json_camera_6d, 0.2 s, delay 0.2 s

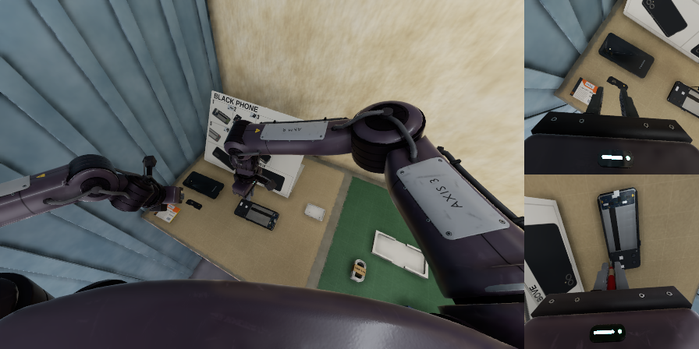R -47 76 683, 0 59 81, -49 70 -51, 10. L -287 72 617, 0 16 99, 100 0 0, 30. Base. Head 5 54. Camera 1514, 0 -58 -81
{"right": {"position": [-0.047, 0.076, 0.683], "rotation": [0.869, 0.402, -0.288, -0.495, 0.701, -0.514], "gripper": 0.010}, "left": {"position": [-0.287, 0.072, 0.617], "rotation": [0.005, -0.988, 0.156, 1.000, 0.005, 0.002], "gripper": 0.030}, "base": [0.000, 0.000, 0.000], "head": [0.089, 0.942]}

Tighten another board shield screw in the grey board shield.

{"right": {"position": [-0.052, 0.072, 0.686], "rotation": [0.953, -0.244, 0.178, 0.302, 0.772, -0.559], "gripper": 0.000}, "left": {"position": [-0.287, 0.073, 0.617], "rotation": [0.005, -0.988, 0.156, 1.000, 0.005, 0.002], "gripper": 0.030}, "base": [0.000, 0.000, 0.000], "head": [0.091, 0.943]}
